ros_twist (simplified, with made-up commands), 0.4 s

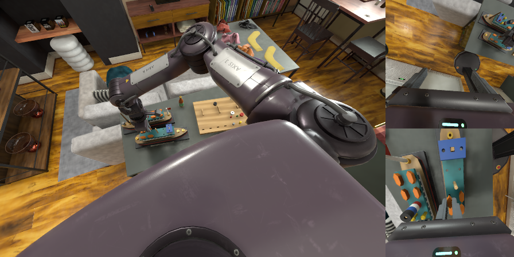R 479 19 125, 0 0 -100, -93 36 0, 11. L 348 384 499, 0 0 -100, 0 -100 0, 110. Base. Head -31 65. Camera 108 -29 742, 36 -23 -90, -52 -85 0

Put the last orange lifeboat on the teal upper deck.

right_twist: {linear: {x: -0.001, y: 0.001, z: -0.016}, angular: {x: 0.00, y: 0.00, z: 0.00}}
right_gripper: {position: 0.000}
left_twist: {linear: {x: 0.000, y: 0.000, z: 0.000}, angular: {x: 0.00, y: 0.00, z: 0.00}}
left_gripper: {position: 0.110}
cmd_vel: {linear: {x: 0.000, y: 0.000}, angular: {z: 0.000}}
head: {pan: 0.00, tilt: 0.00}
